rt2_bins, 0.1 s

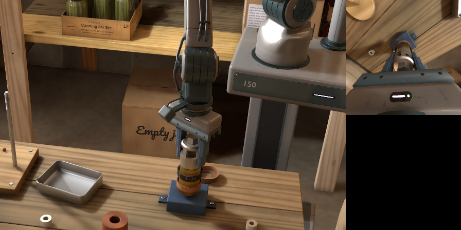R 556 -144 136, 1 0 -100, -42 -91 0, 46. Base. Camera 1580 41 879, -83 -19 -52, -25 97 5

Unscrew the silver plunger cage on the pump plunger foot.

0 128 128 128 129 128 128 122 128 128 128
